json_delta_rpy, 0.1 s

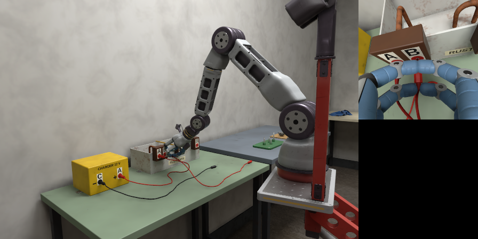R 869 -107 104, 72 -2 -69, -28 -92 -26, 0, tips 18 -4 131, 18 5 132, -18 9 131, -18 -9 131. Base. Camera 127 1049 481, 50 -85 -15, -86 -50 -3

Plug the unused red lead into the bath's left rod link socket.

{"arm": {"position": {"x": 2.4, "y": -0.8, "z": 0.1}}, "base": {"forward": -0.3, "left": 0.1, "turn_left": 0.0}}
